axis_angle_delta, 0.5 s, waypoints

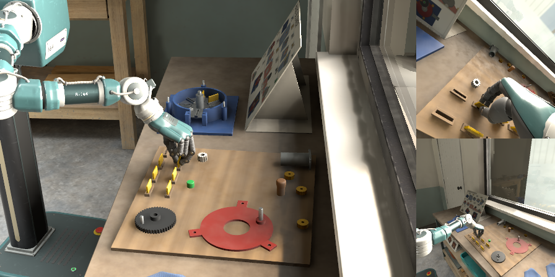R 589 -281 35, 1 0 -100, 99 11 1, 0, tips 15 39 124, 24 54 125, 6 55 125, -10 40 60, -21 40 54. Base. Camera 1097 -1705 906, -25 84 -47, 96 27 -3

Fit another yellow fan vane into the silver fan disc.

position: 0.0 0.3 0.9; rotation: -0.59 -0.13 0.80 0.3; thumb: 0.1 0.8 -0.2; index: -0.1 -0.5 -0.2; middle: 0.0 -0.4 -0.1; ring: 0.0 0.1 -0.3; little: 0.0 0.1 -0.2
